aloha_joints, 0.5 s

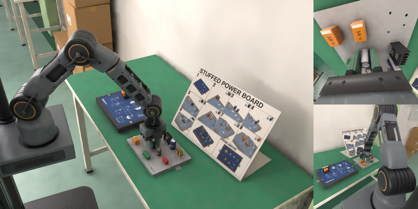R joints 22 38 103 0 38 60, 489 -176 839, 1 0 -100, 99 13 1, 25. Torso joints 478. Base. Camera 132 -1048 1703, 32 75 -58, 92 -38 1
[0.390, 0.669, 1.793, 0.003, 0.670, 1.044, 0.26, 0.478, 0.000, 0.000, 0.000]

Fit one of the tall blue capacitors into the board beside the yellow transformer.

[0.379, 0.614, 1.804, 0.003, 0.714, 1.056, 0.00, 0.478, 0.000, 0.000, 0.000]
